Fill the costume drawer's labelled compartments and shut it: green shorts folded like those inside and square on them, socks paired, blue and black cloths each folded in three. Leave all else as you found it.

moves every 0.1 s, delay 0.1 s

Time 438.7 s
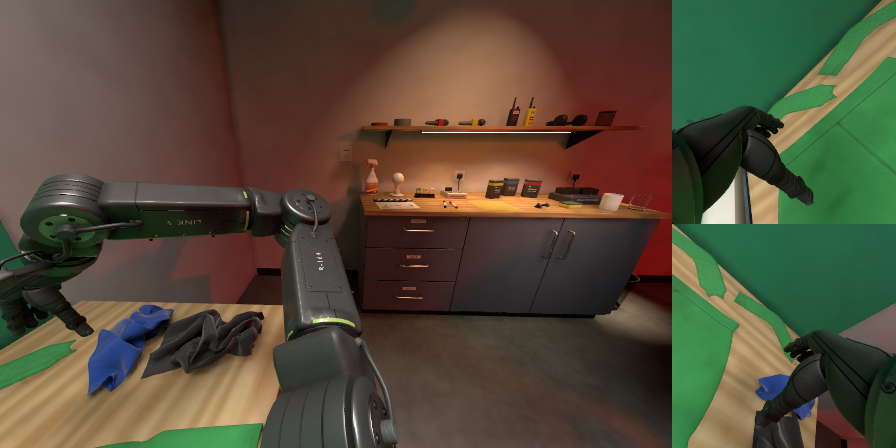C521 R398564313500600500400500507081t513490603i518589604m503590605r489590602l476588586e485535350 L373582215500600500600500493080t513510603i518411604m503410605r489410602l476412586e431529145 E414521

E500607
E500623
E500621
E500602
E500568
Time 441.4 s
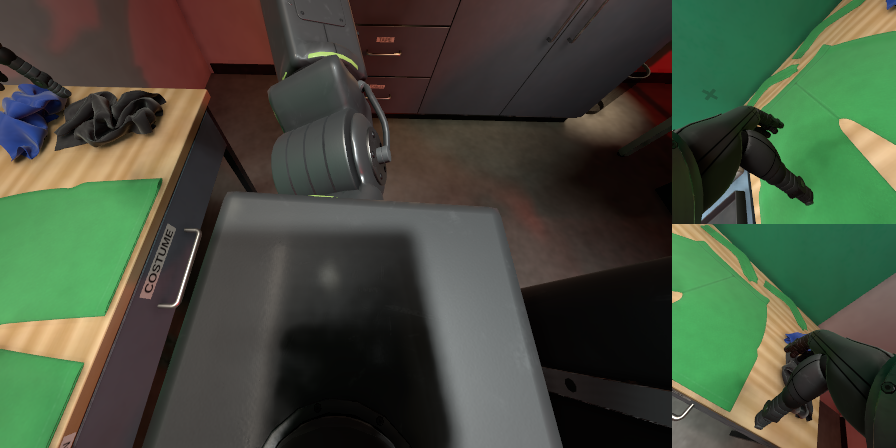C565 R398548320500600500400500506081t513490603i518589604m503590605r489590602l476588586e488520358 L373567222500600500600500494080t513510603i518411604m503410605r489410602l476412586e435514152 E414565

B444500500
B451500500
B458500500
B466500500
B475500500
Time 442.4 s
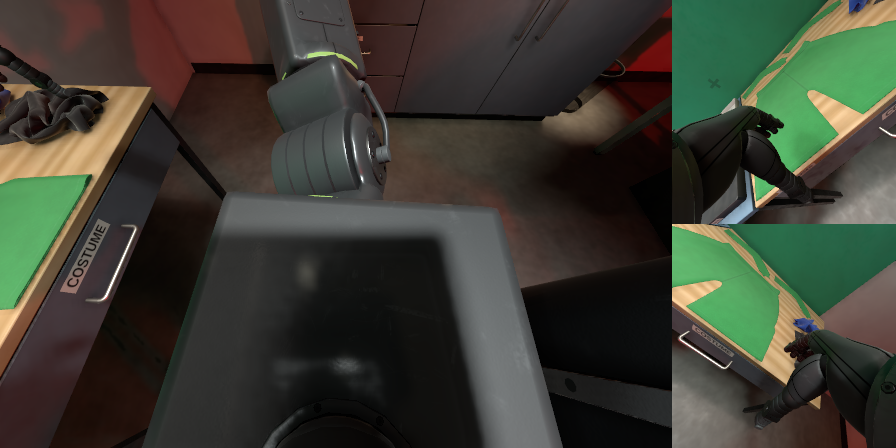C565 R397549320500600500400500506081t513490603i518589604m503590605r489590602l476588586e484520358 L372567222500600500600500494080t513510603i518411604m503410605r489410602l476412586e431514153 E414565

hold
E502499
E516494
E542484
E575471
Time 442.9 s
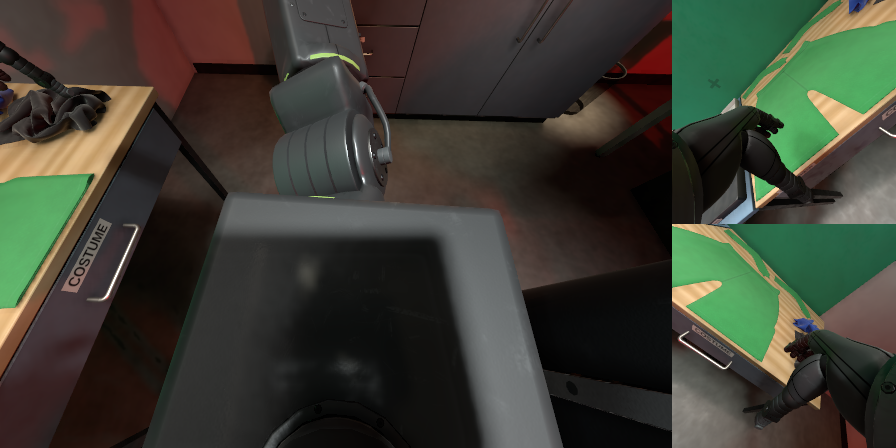C565 R398548321500600500400500506081t513490603i518589604m503590605r489590602l476588586e485520358 L373567223500600500600500493080t513510603i518411604m503410605r489410602l476412586e431514153 E414565

E606460
E630451
E643446
E644445
E632450
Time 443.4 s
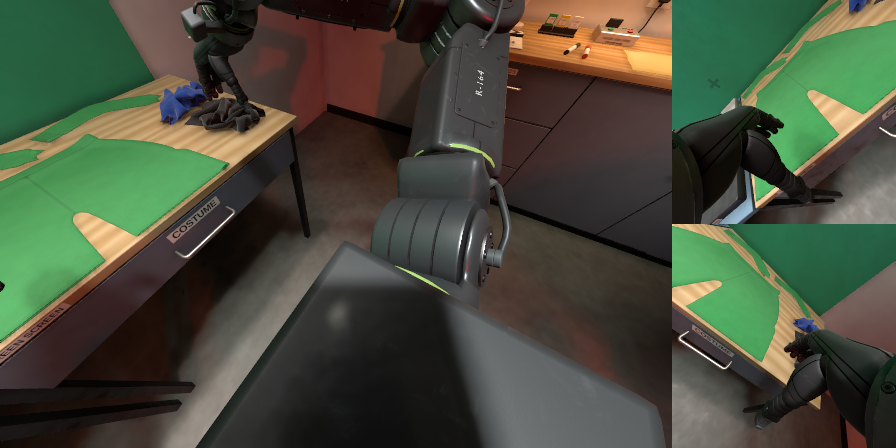C552 R460552360500600500419500559081t513490603i518589604m503590605r489590602l476588586e554523344 L386570290500600500581500441080t513510603i518411604m503410605r489410602l476412586e398517201 E447553

E610458
E577471
hold
hold
hold
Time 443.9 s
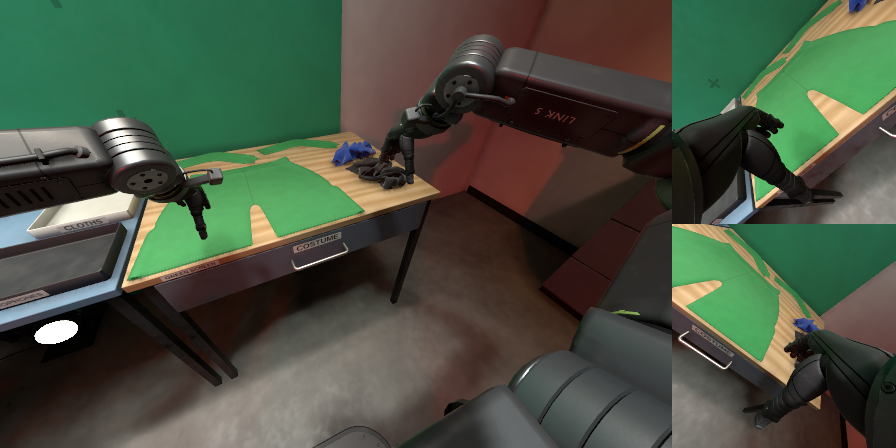C540 R534556359500600500463500593081t513490603i518589604m503590605r489590602l476588586e605527297 L434574340500600500537500407080t513510603i518411604m503410605r489410602l476412586e397521257 E479541

hold
hold
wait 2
L481498489
L462497478
L448496471
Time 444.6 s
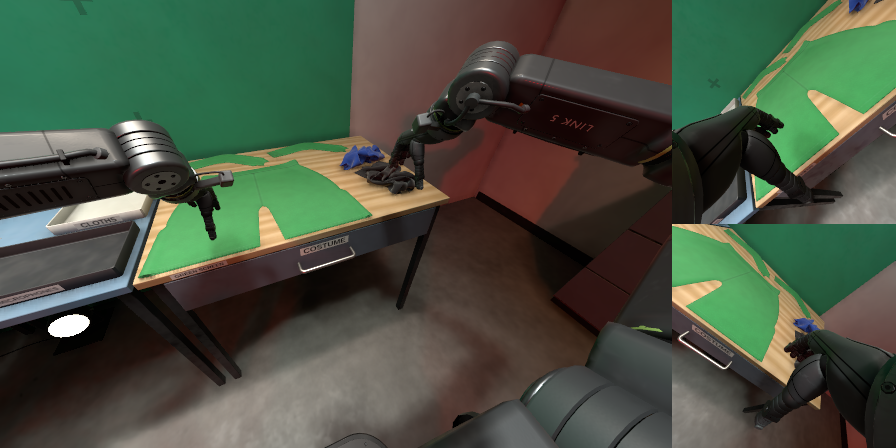C540 R537556358500600500465500594081t513490603i518589604m503590605r489590602l476588586e606528294 L435574340500600500535500406080t513510603i518411604m503410605r489410602l476412586e396522258 E480540

L445495469e469510456
L445495470e473510455
L446495470e477511455
L447496470
L450496472
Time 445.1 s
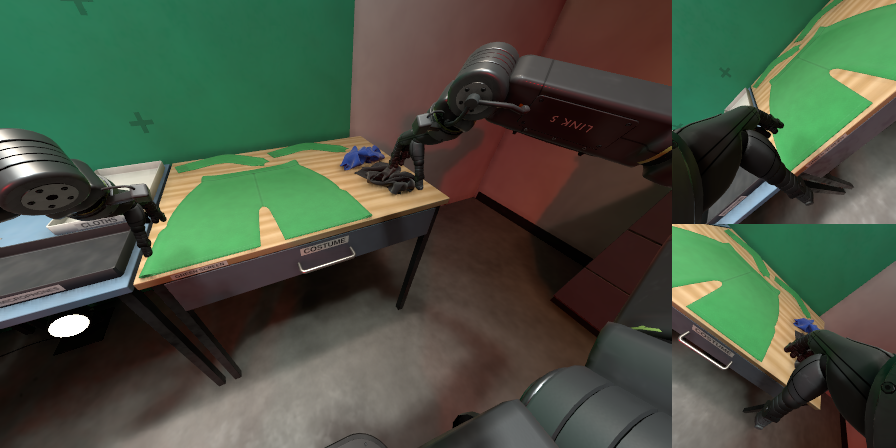C540 R537556359500600500465500594081t513490603i518589604m503590605r489590602l476588586e606528295 L411573327500600500535500406080t513510603i518411604m503410605r489410602l476412586e382527238 E480540

L466497480
L484499490
hold
L500499500
hold
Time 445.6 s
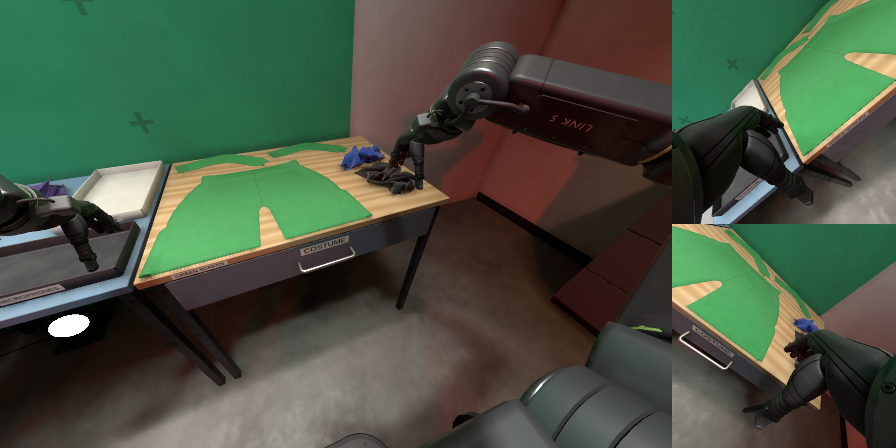C540 R537556359500600500465500594081t513490603i518589604m503590605r489590602l476588586e607528295 L398572320500600500535500406080t513510603i518411604m503410605r489410602l476412586e378532227 E480540

L500499499
hold
hold
L501499499
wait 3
Rt504502501i500502499
Rt528520501i501511495m500507499r500503499
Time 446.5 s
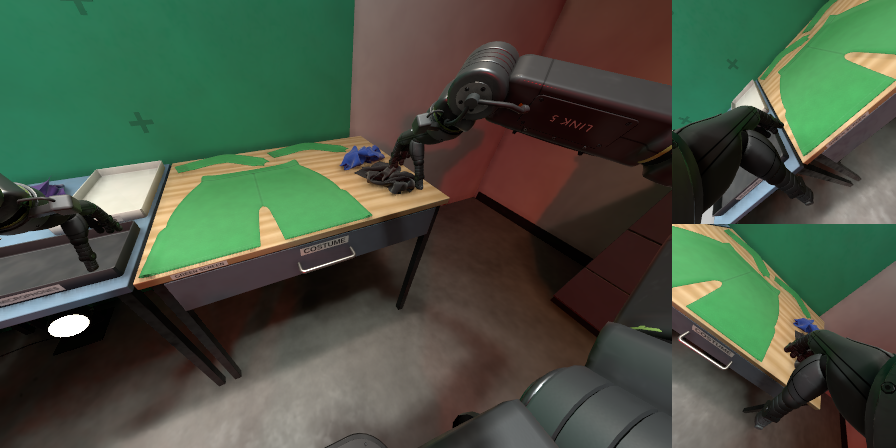C540 R537556359500600500465500594081t513490603i518589604m503590605r489590602l476588586e606528295 L398572320500600500535500406080t513510603i518411604m503410605r489410602l476412586e378532227 E480540

Rt548546491i503519490m500518495r499510496l498503498
Rt544567474i504528480m500527490r497520490l495506496
Rt513574461i503520484m500526487r497523486l492511491
Rt488556467i502512488m500520486r497515490l492513488
Rt481531482i501504495r498510492l495508492
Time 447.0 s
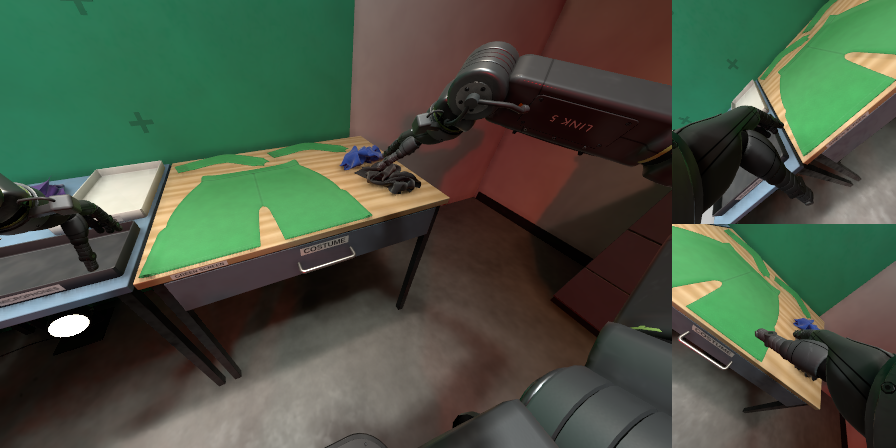C540 R537556359500600500465500594039t565567574i521616587m503620594r487613591l470596580e606528295 L398572320500600500535500406080t513510603i518411604m503410605r489410602l476412586e378532227 E480540

Rt489510495i501500499m501504496l498505495
Ri499487507m501492506r500499500
Rt502498502i498468509m500472513r502483509l501492506
Rt501497503i498459502m500455509r503463510l504476510
Rt501498502i499469495m500459500r503457501l505464504
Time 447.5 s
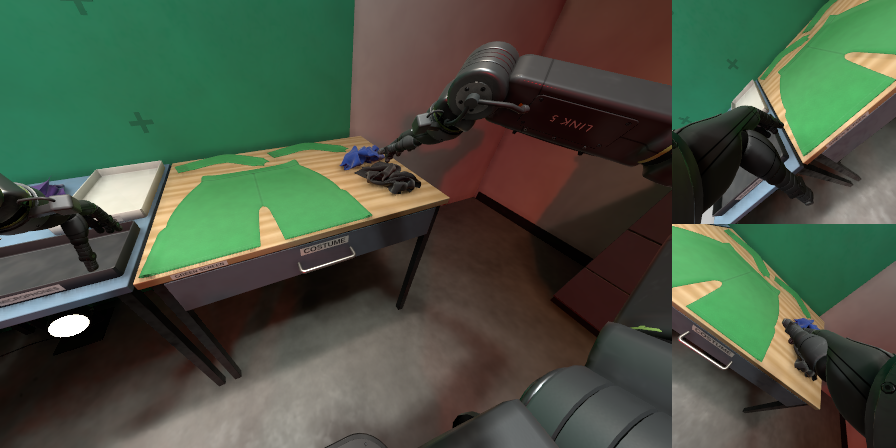C540 R537556359500600500465500594011t550585564i521601595m504615596r486613590l467600576e606528295 L398572320500600500535500406080t513510603i518411604m503410605r489410602l476412586e378532227 E480540

Rt502498501m500475495r502467494l504466494
Rt504498500i500494497l502482492
Rt503498501i500497498m500495497r500494497
Rl501498499
R500500499
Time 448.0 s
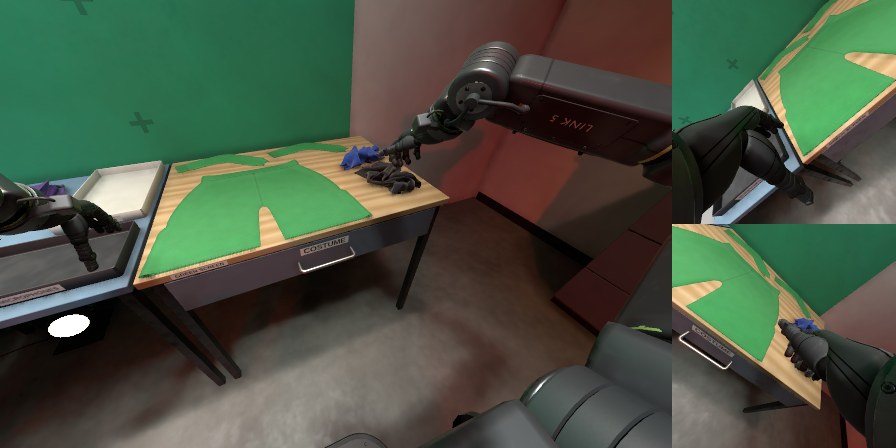C540 R537556359500600500465500594000t554581567i520568589m504572594r489566589l473559577e606528295 L398572320500600500535500406080t513510603i518411604m503410605r489410602l476412586e378532227 E480540

R497501500500501502500t500499500
R492502500499502505500m500499500
R486503501498504509500
R480505502496506513500e495504509
R473507503495508517500e494507512
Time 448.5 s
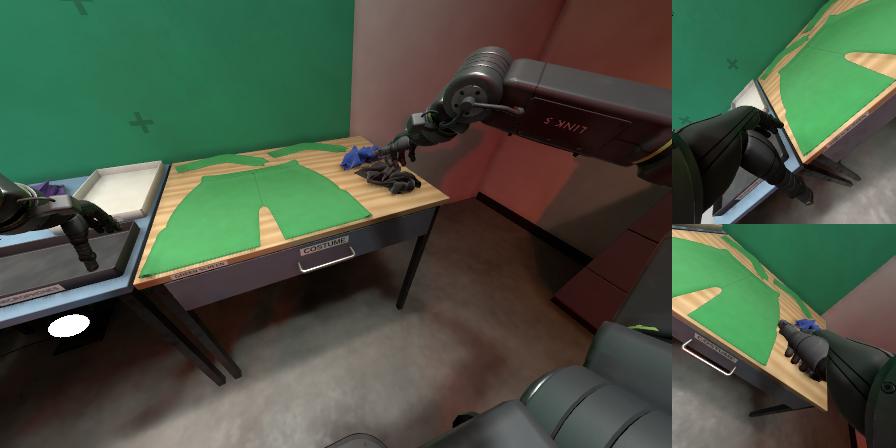C540 R533557359493600498468500595000t554580567i520568589m504571593r489566589l474558577e606528296 L398572320500600500535500406080t513510603i518411604m503410605r489410602l476412586e378532227 E480540

R467509503493510522500e493510514
R462510503490512526500e492511515
R458510502487514530500e492512515
R454510502483515534500e491516517
R451509501479517537500e491520518
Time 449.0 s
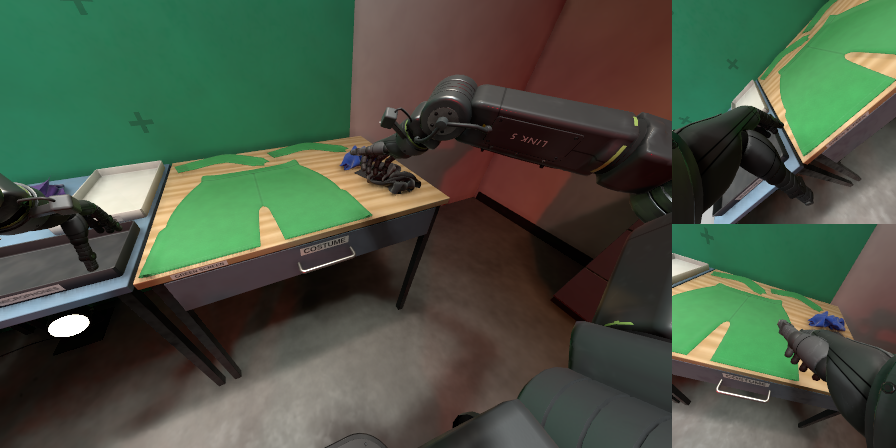C540 R515561360456589488485506599000t554580567i520568589m504570593r489566589l474558577e603532301 L398571320500600500535500406080t513510603i518411604m503410605r489410602l476412586e378532227 E480540

R451508500475519540500e490525519
R453507500469520543500e490528518
R456506501464521546500e490532517
R461505502458521548500e491536515
R467505503453521548500e491538513
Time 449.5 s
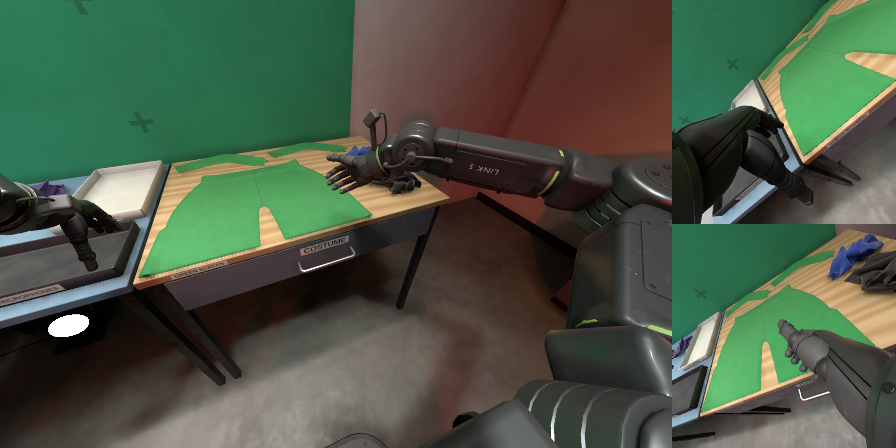C540 R492563361408535480498546589000t554580567i520568589m504570593r489566589l474558577e598542310 L398571320500600500535500406080t513510603i518411604m503410605r489410602l476412586e378532227 E480540

R473508503448520548500e492541511
R476514501444518547500e490545508
R478522496440514546500e488551506
R479529491437511544500e488554502
R482535486434508543500e487557497
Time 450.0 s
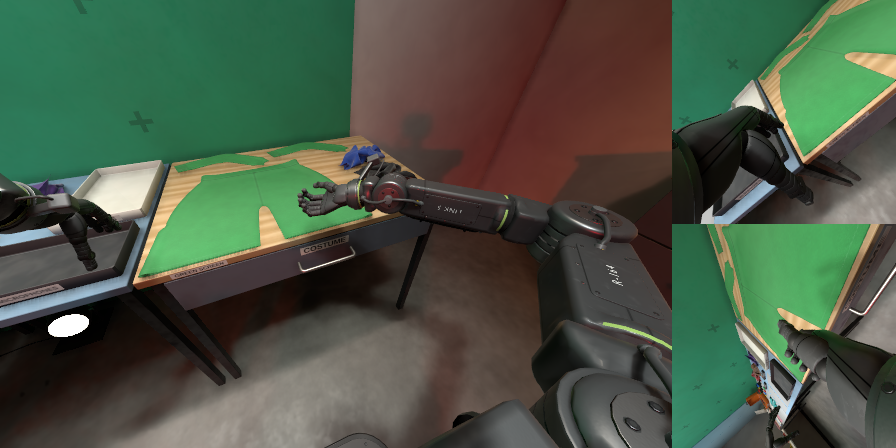C540 R479567362410459514464589529000t554580567i520568589m504570593r489566589l474558577e594561314 L398571320500600500535500406080t513510603i518411604m503410605r489410602l476412586e378532227 E480540

R485539482433506542500
R490542481433505542500e488561485
R497543482433505542500e490562477
R504544484434505542500e492561469
R510543485437506542500e495555464
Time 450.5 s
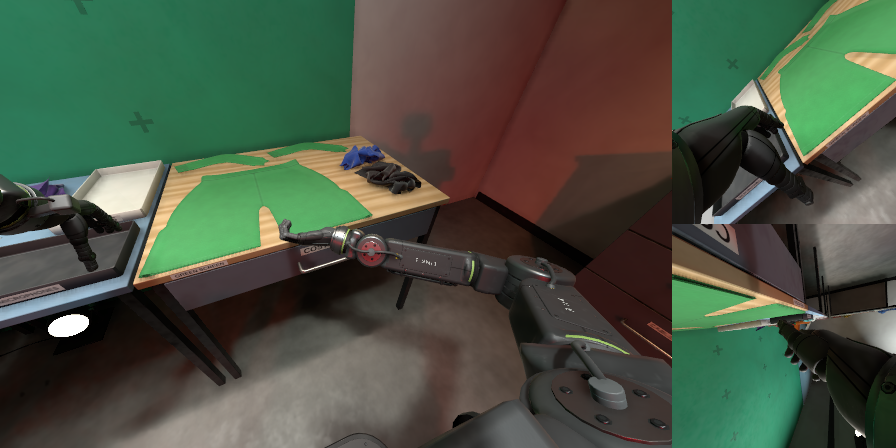C540 R476585357447458573416536459000t554580567i520568589m504570593r489566589l474558577e589587310 L398571320500600500535500406080t513510603i518411604m503410605r489410602l476412586e378532227 E480540

R516544486440507542500e497551459
R521544486444508541500e498545455
R524543486449509540500e499539452
R526541485454510539500e500533451
R527539484458511537500e500528452
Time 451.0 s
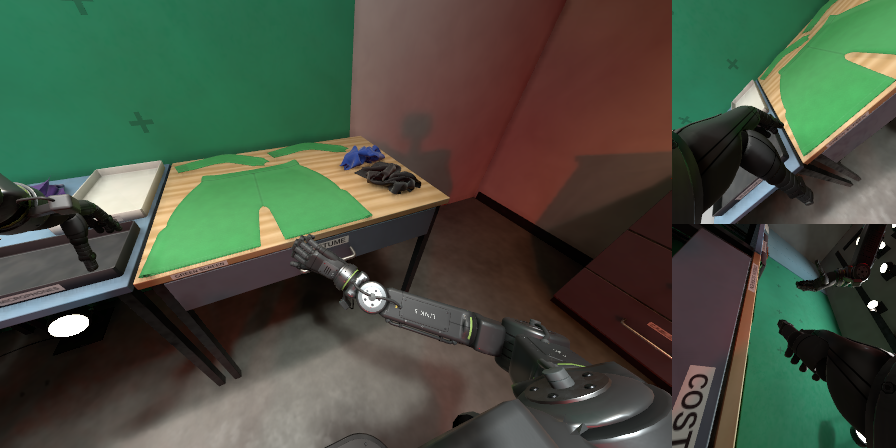C540 R485607352468512594419444479000t554580567i520568589m504570593r489566589l474558577e588609291 L398572320500600500535500406080t513510603i518411604m503410605r489410602l476412586e378532227 E480540

R528535484463511534500e501523453
R528532485468511531500e501518456
R526528486473511527500e500513459
R524524486478511524500e500509464
R521520488483510519500e500506470
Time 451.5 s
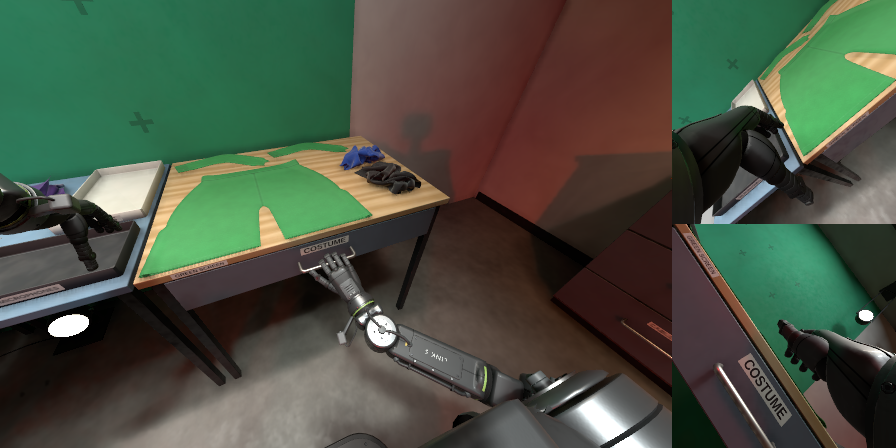C540 R498623346468546583458415531000t554580567i520568589m504570593r489566589l474558577e589618270 L398571320500600500535500406080t513510603i518411604m503410605r489410602l476412586e378532227 E480540

R517515490487508515500e500505477
R512511493491506510500
R508506495495504506500
R504503497498502503500
R501500499
